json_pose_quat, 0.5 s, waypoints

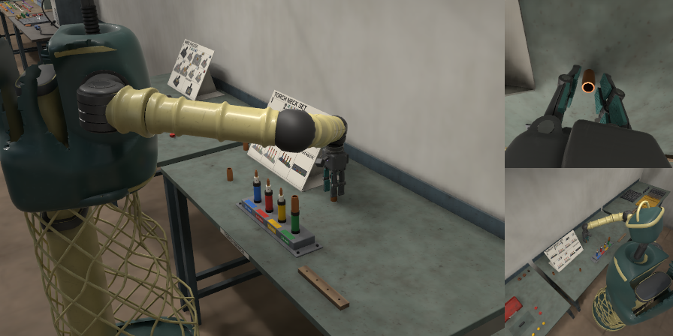R 785 -31 48, 0 0 -100, 22 -98 0, 37. Base. Camera 252 -1682 957, 13 89 -43, 98 -17 -5
{"arm": {"position": [0.785, -0.031, 0.048], "rotation": [0.000, -0.994, -0.110, 0.001], "gripper": 0.037}, "base": [0.000, 0.000, 0.000]}

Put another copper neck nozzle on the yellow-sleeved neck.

{"arm": {"position": [0.786, -0.032, 0.043], "gripper": 0.040}}
